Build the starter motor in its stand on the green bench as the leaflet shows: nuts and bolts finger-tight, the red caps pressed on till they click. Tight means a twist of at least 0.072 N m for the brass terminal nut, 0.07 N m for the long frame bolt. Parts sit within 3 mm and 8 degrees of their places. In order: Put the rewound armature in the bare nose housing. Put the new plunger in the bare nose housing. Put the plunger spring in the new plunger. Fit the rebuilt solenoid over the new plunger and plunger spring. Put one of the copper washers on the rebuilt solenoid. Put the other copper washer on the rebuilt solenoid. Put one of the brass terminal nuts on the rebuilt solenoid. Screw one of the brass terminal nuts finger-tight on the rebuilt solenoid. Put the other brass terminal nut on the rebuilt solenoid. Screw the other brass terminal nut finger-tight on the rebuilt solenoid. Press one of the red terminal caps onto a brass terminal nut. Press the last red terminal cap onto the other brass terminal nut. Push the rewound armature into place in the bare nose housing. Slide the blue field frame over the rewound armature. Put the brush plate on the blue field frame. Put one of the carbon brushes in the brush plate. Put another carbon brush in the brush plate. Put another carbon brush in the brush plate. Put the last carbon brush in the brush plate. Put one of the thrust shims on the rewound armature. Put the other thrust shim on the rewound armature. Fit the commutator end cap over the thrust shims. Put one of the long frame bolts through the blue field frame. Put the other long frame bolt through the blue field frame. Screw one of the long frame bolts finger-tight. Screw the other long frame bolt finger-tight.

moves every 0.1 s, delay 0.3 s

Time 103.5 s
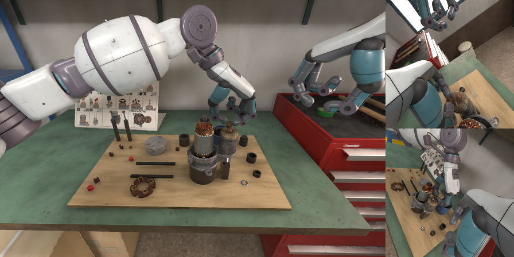C531 R559535327500600500449500586007t524539634i526578636m509554593e660504233 L523561354492600499401492488005t523460633i528426635m509444578e397535320

L500499500502488499500m500500507
Lm500500507
Lm500500507
Lt501498500i500502500m500501506
L499500499500501500500t500495500i500505500
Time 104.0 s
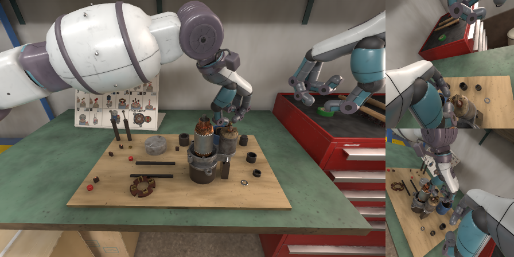C531 R558535326500600500449500586007t524539634i526578636m509554593e659503233 L523560354493600499419494442004t523460633i527424635m509445586e394527318

L500500500500505500500t500495500
L500501500499518500500t500496500i501505500
L501501501497533500500t500501500i500501500
L501502501496542500500t501498498i501504497m500500499
L502502500496545500500t501495497i501507496m500501496
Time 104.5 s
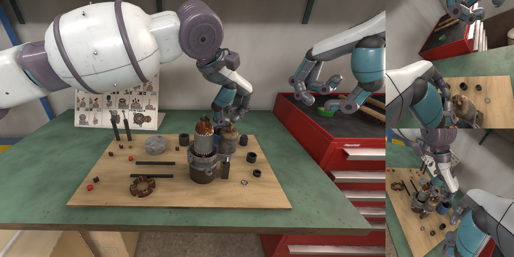C531 R558535326500600500449500586007t524539634i526578636m509554593e659503233 L523559354493600500416494446000t524457633i527428636m509446593e394529318

L502502499497545500500t501496498i501505497e527518512
L501501499497545501500m500500496
L501501498496546501500t501495498m500500496
L502502498496543501500t500494498i501507497m500500496e541509512
L501502499497528501500t501493497m500500496
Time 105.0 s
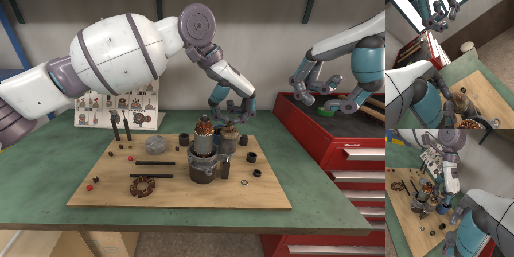C531 R558535326500600500449500586007t524539634i526578636m509554593e659503232 L523559353494600500402494517000t524456633i527429635m509447589e404539323

L500502499499512501500
Lt501492497i501508496m500500496
hold
hold
L500502500500498501500t501494498i501506497m500499499
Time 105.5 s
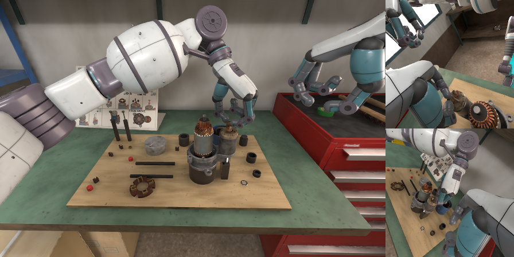C531 R558535326500600500449500586007t524539634i526578636m509554593e659503233 L524560353494600500422496562000t524456633i527429635m509446583e415542326

L500502500500494501500t500498499i500502499m500499500
L499501500501481501500t500501500i500499500m500500501
L498501501502467500500e468493491
L498501501503458500500t501501500i500498500
L498500501504455499500t501502500
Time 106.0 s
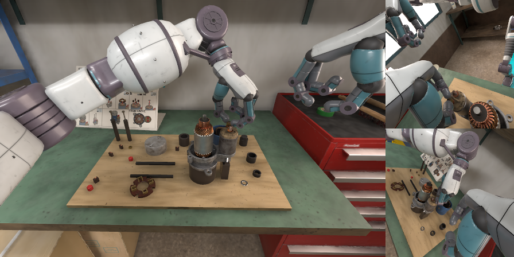C531 R558535326500600500449500586007t524539634i526578636m509554593e659503233 L524560353493600500418495558000t523457633i527429635m509446581e413541326

L499499500504454499500t500503500i499498500e466480486
L499499500504454499500
L499498500504454498500t500501500i500498500
L498499500504457498500t500499500m500500505e486476491
L499499500503471498500i500499500m500500508
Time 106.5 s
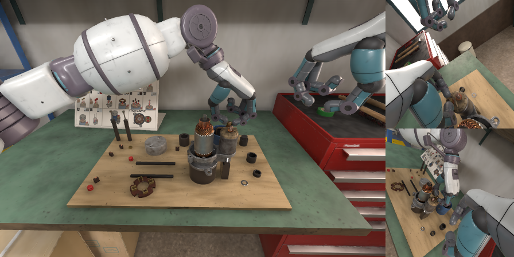C531 R559535327500600500449500586007t524539634i526578636m509554593e660503233 L523560354492600499401492487003t524459633i527426635m509446582e397533320

Lm500500508
Lm500499506
hold
Lt500499501i500502500m500499502
L500499499500501500500t501495501i501505500
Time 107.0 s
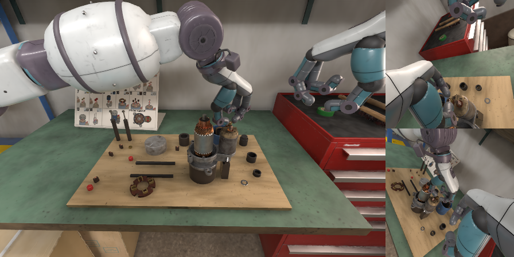C531 R558535326500600500449500586007t524539634i526578636m509554593e659503233 L523560354494600500419495442003t524459633i527424635m509446590e393526317

L500499499500505501500
L500500499499518501500t500501500i500505500
L501502500498532501500t500500499i500501499
L501503501496542500500t500498498i500504498m500500499
L501502500496545500500m500500496e519521510
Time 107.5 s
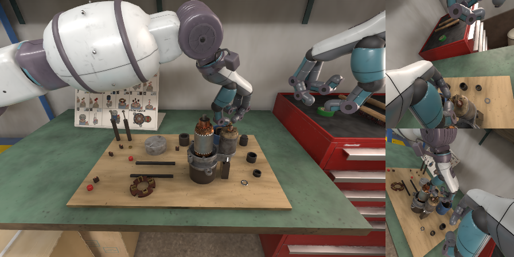C531 R558535326500600500449500586007t524539634i526578636m509554593e659503233 L523559354493600500416494446000t524456634i527428636m509445592e394527318

L501501500496545500500t501496499
L501501499496545501500i501504498m500500496
L502502499496546501500t501495498i501505498m500500496
L502502499496543501500m500500496e542509513
L501502499497528501500t501494497i501506497m500500496
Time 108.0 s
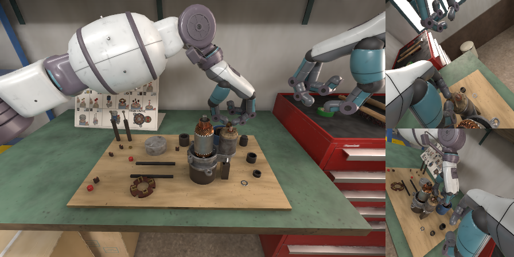C531 R558535327500600500449500586007t524539634i526578636m509554593e659504233 L523560353493600501402493517000t524456633i527429636m509445589e404538323

hold
L500502499500502501500t501492497i501507497m500500497
hold
hold
L500502500500498501500t501493497i501506497m500500499
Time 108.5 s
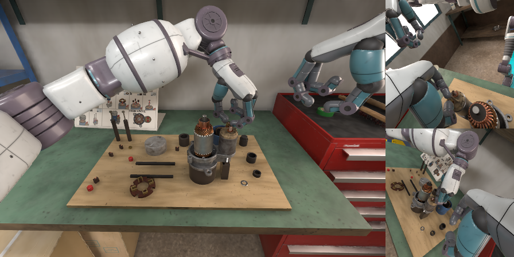C531 R558535327500600500449500586007t524539634i526578636m509554593e659503233 L524560353494600500422495562000t524457633i527429635m509445583e415541326

L500502500500494501500t500498499i500502499
L499502500501481501500t500501500i500499500m500500501
L499502501502467500500e468492491
L498501501503457500500t501501500i500498500
L498500501504454499500t501502500i500498500
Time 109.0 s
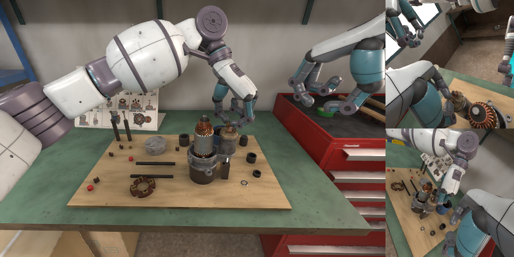C531 R558535327500600500449500586007t524539634i526578636m509554593e659504233 L524560353493600500419495558000t523457633i527429635m509445581e412541326

L498499500504454499500t500503500i499497500e465481485
L499499500504454499500
L499499500504454499500t499500500
L499500500504457498500t500499500i500499500m500500503e488474491
L500499500503471498500m500501506
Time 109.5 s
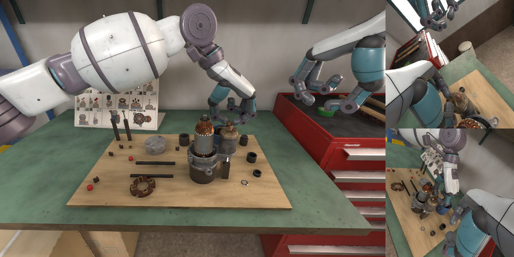C531 R559535326500600500449500586007t524539634i526578636m509554593e660503233 L523560353492600499401492487004t524460633i527426636m509445582e396531319

Lm500500507
Lm500500506
Lm500500504
Lt500498500i500502500m500500503
L500500500500501500500t501495500i501505500
